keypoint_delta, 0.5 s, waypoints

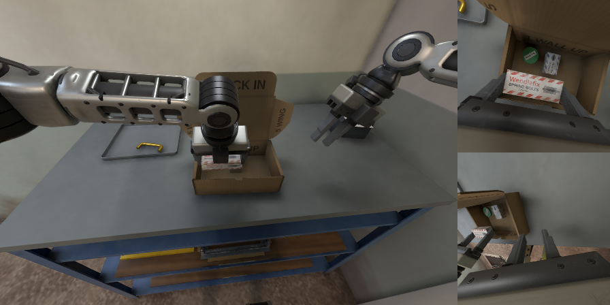R 242 262 342, -42 91 -2, 91 42 4, 32. L -20 310 313, -2 93 36, 100 1 5, 101. Base. Camera 407, 0 67 74, 100 0 0

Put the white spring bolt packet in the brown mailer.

R500500500 L512508500498499500507501501 B500500500
